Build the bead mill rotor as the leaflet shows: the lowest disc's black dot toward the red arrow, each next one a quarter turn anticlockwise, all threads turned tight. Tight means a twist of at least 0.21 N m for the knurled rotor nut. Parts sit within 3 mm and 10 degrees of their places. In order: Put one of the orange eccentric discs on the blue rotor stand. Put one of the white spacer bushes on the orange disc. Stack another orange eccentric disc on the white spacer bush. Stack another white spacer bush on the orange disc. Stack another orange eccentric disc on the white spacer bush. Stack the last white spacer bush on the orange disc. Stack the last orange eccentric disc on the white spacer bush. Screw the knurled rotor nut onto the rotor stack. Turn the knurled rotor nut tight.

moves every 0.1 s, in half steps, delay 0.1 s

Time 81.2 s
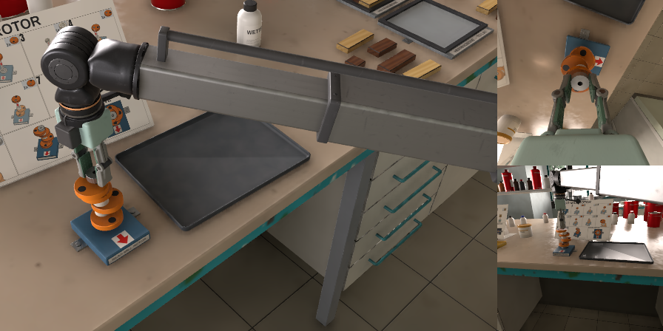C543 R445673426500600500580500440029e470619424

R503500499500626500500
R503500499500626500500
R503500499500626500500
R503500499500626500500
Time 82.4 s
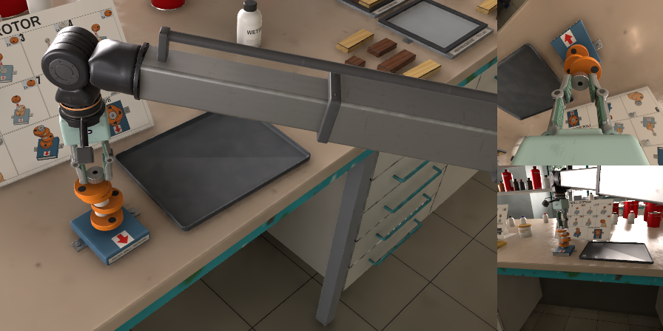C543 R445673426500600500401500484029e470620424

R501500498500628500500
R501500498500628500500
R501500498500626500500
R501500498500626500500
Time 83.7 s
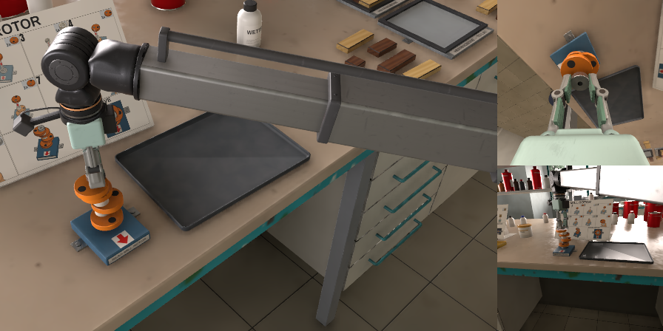C543 R445673426500600500473500596029e470620424

R500500500500498500500
R499500502500490500500
R499500502500452500500
R500500500500410500500
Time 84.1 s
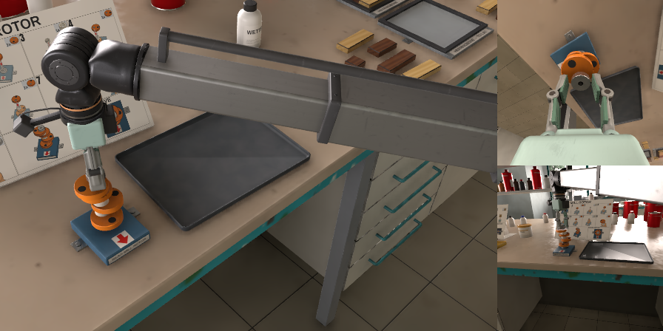C543 R445673426500600500469500595041e470620423

R500500500500378500500
R500500500500366500500
R500500500500364500500
R500500500500364500500
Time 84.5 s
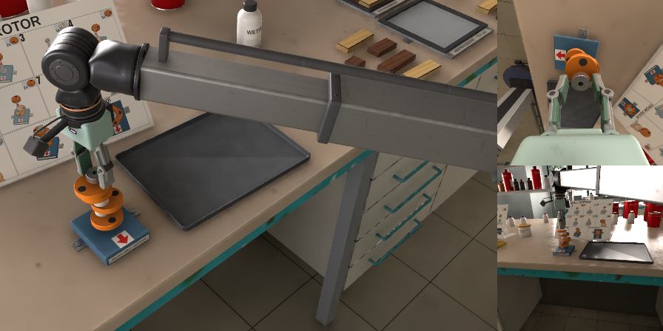C543 R445673426500600500414500550041e470620423

R500500500500364500500
R500500500500364500500
R500500500500364500500
R500500500500364500500
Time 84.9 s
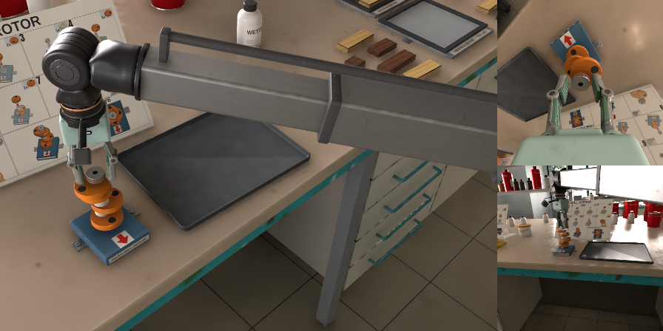C543 R445673426500600500405500470041e470620424

R500500500500364500500
R500500500501364498500
R500500500501364498500
R500500500500364500500
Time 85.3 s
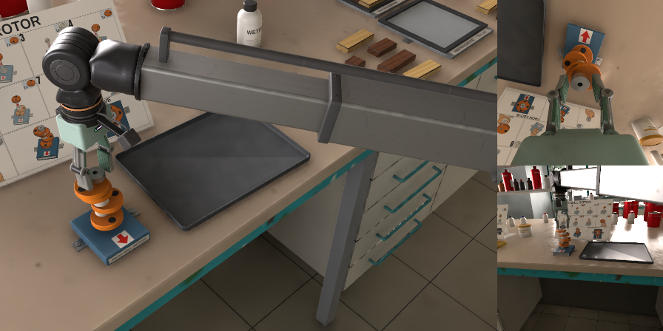C543 R445673426500600500459500409041e470620424

R500500500500364500500
R500500500500364500500
R500500500500364500500
R500500500500364500500
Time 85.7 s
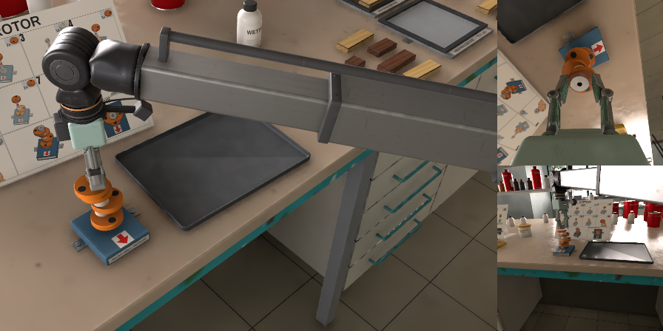C543 R445673426500600500540500408041e470620424

R500500500500364500500
R500500500500364500500
R500500500500364500500
R500500500500364500500
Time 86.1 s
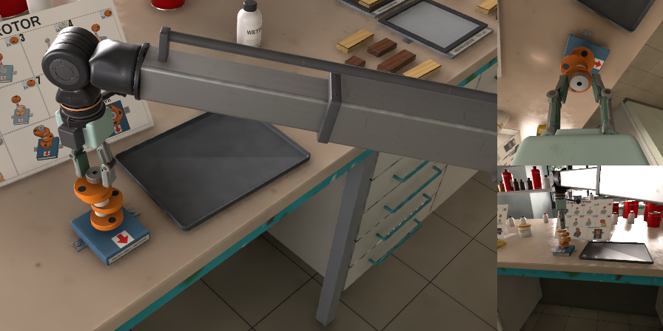C543 R445673426500600500595500469041e470620424

R500500500500364500500
R500500500500364500500
R500500500500364500500
R500500500500372500500
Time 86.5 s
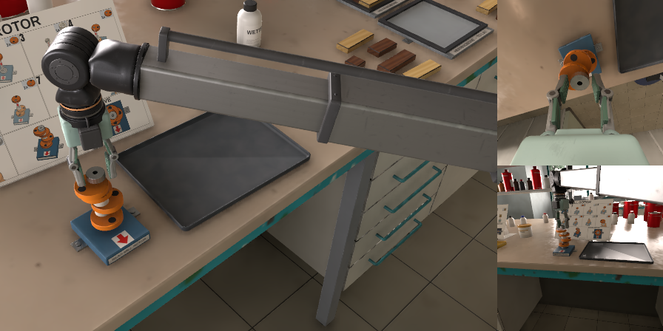C543 R445673426500600500587500550041e470620424

R500500500500412500500
R500500500500456500500
hold
hold
